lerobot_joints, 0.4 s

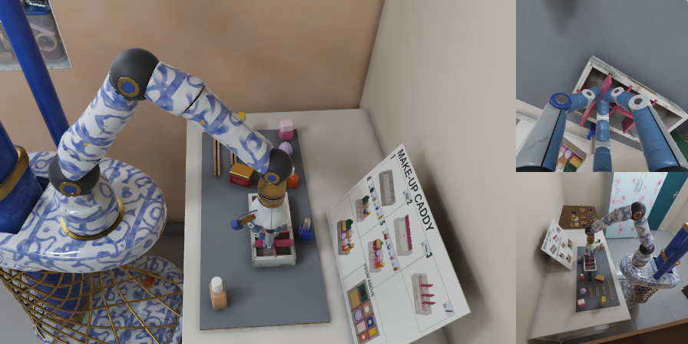R joints -14 29 -14 102 4 52 -106, 513 2 72, -3 -7 -100, -25 97 -6, 1, tips 0 -10 146, 6 5 146, -6 5 145. Torso joints 462. Base. Camera 592 -624 1049, -11 65 -76, 98 18 2
{"j1.pos": -13.6, "j2.pos": 28.5, "j3.pos": -14.3, "j4.pos": 102.1, "j5.pos": 3.5, "j6.pos": 52.0, "j7.pos": -105.7, "grip.pos": 1, "thumb_x.pos": 0.0, "thumb_y.pos": -10.1, "thumb_z.pos": 146.1, "index_x.pos": 5.8, "index_y.pos": 4.6, "index_z.pos": 145.7, "middle_x.pos": -5.9, "middle_y.pos": 4.8, "middle_z.pos": 144.8, "t1.pos": 461.6, "forward.pos": 0.0, "left.pos": 0.0, "turn_left.pos": 0.0}

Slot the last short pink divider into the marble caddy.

{"j1.pos": -13.5, "j2.pos": 26.9, "j3.pos": -14.1, "j4.pos": 106.4, "j5.pos": 4.0, "j6.pos": 46.2, "j7.pos": -106.0, "grip.pos": 0, "thumb_x.pos": 0.0, "thumb_y.pos": 3.3, "thumb_z.pos": 138.7, "index_x.pos": -7.8, "index_y.pos": -5.0, "index_z.pos": 135.7, "middle_x.pos": 6.8, "middle_y.pos": -4.3, "middle_z.pos": 135.9, "t1.pos": 461.5, "forward.pos": 0.0, "left.pos": 0.2, "turn_left.pos": 0.0}
